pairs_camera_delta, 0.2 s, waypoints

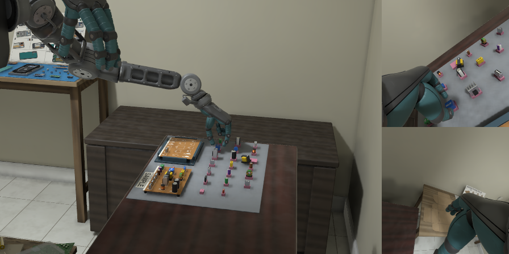R -163 -114 824, -2 94 34, 78 23 -58, 96, tips 15 -12 123, 21 106 124, 4 106 125, -13 107 122. L 94 52 1784, -2 94 34, -98 -8 18, 13, tips 15 -28 124, 15 -67 126, 6 -44 75, -10 -40 66. Base. Camera 682, 2 -94 -34

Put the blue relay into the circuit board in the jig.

R: position x=+0 y=+0 z=+0 thumb thumb_x=+0 thumb_y=+0 thumb_z=+0 | L: position x=-1 y=+7 z=+3 rotation rx=+0.1 ry=+0.0 rz=+0.0 grip=-7 thumb thumb_x=+0 thumb_y=-4 thumb_z=+0 index index_x=+0 index_y=+6 index_z=+0 middle middle_x=+0 middle_y=+1 middle_z=+0 ring ring_x=+0 ring_y=+0 ring_z=+0 | base forward=+0 left=+0 turn_left=+0.0
